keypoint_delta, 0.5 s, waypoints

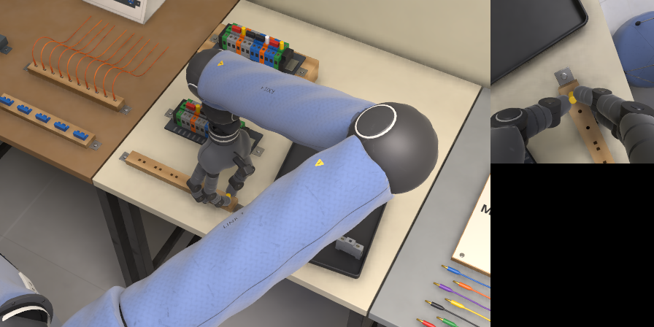R -69 1320 911, -2 100 -5, -84 -4 -54, 16, tips 0 -12 177, 15 10 177, -15 42 178. Base. Camera 2181, -2 80 60, 100 2 0

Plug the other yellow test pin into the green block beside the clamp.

R502465523487499491513500507t500509496i500493497m500500500 B500500500
